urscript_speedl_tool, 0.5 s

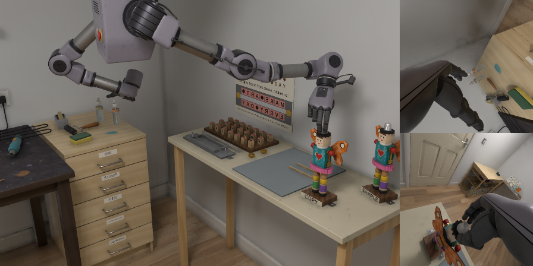R 409 568 1456, 0 100 0, -41 0 -91, 32, tips 15 23 124, 23 70 125, 5 70 125, -11 40 66, -27 37 59. L -416 631 2106, -84 42 33, -46 -24 -86, 96, tips 15 12 123, 26 -105 124, 5 -106 125, -16 -106 122, -40 -102 103. Base. Camera 1643, -1 37 93, 100 3 0

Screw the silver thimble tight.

speedl(in_tool([0.000, 0.000, 0.000, 0.00, 0.00, 0.00]), a=5) # right
rq_move(246) # right
set_thumb([0.002, 0.017, -0.002]) # right
set_index([-0.001, -0.014, 0.000]) # right
set_middle([0.000, -0.010, -0.002]) # right
set_ring([0.000, 0.000, 0.000]) # right
set_little([0.000, 0.000, 0.000]) # right
speedl(in_tool([0.000, 0.000, 0.000, 0.00, 0.00, 0.00]), a=5) # left
rq_move(0) # left
set_thumb([0.000, 0.000, 0.000]) # left
set_index([0.000, 0.000, 0.000]) # left
set_middle([0.000, 0.000, 0.000]) # left
set_ring([0.000, 0.000, 0.000]) # left
set_little([0.000, 0.000, 0.000]) # left
set_base([0.000, 0.000, 0.000])
